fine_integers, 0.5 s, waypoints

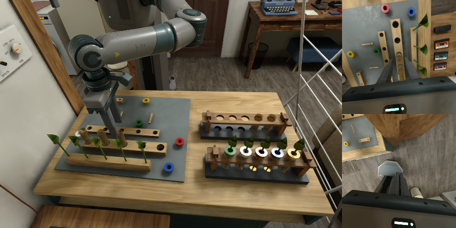R 373 -142 1260, 0 0 -100, 0 -100 0, 2. L 711 378 1022, 0 0 -100, 94 34 0, 41. Base. Camera 998 744 1485, -62 -33 -71, -43 90 -5
37288,-14175,125952,31393,-26,-25,200,71088,37841,102198,-17966,-25739,2,4091,0,0,0

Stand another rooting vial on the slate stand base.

37282,-14186,125950,31389,-26,-27,600,71078,37836,98106,-17968,-25725,20,4091,1,-13,2
